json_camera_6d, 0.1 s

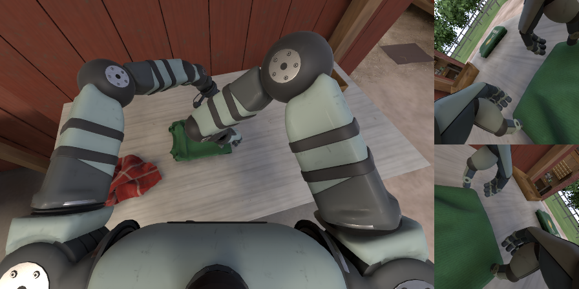R 40 -4 642, -9 52 85, 82 -45 36, 36, tips 13 15 104, 18 63 105, 3 64 105, -11 64 102. L 10 -136 706, -11 46 88, -99 0 -12, 36, tips 12 -15 105, 18 -63 106, 3 -63 105, -11 -65 102. Base. Head 0 62. Camera 1412, 0 -47 -88
{"right": {"position": [0.040, -0.004, 0.642], "rotation": [-0.573, -0.723, 0.386, 0.815, -0.454, 0.360], "gripper": 0.036, "thumb": [0.013, 0.015, 0.104], "index": [0.018, 0.063, 0.105], "middle": [0.003, 0.064, 0.105], "ring": [-0.011, 0.064, 0.102]}, "left": {"position": [0.010, -0.136, 0.706], "rotation": [0.050, 0.886, -0.461, -0.993, -0.004, -0.116], "gripper": 0.036, "thumb": [0.012, -0.015, 0.105], "index": [0.018, -0.063, 0.106], "middle": [0.003, -0.063, 0.105], "ring": [-0.011, -0.065, 0.102]}, "base": [0.000, 0.000, 0.000], "head": [0.001, 1.082]}

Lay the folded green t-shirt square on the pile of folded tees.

{"right": {"position": [0.041, -0.004, 0.644], "rotation": [-0.573, -0.723, 0.386, 0.815, -0.454, 0.360], "gripper": 0.036, "thumb": [0.013, 0.015, 0.104], "index": [0.018, 0.063, 0.105], "middle": [0.003, 0.064, 0.105], "ring": [-0.011, 0.064, 0.102]}, "left": {"position": [0.012, -0.136, 0.708], "rotation": [0.050, 0.886, -0.461, -0.993, -0.005, -0.117], "gripper": 0.036, "thumb": [0.012, -0.015, 0.105], "index": [0.018, -0.063, 0.106], "middle": [0.003, -0.063, 0.105], "ring": [-0.011, -0.064, 0.102]}, "base": [0.000, 0.000, 0.000], "head": [0.000, 1.082]}
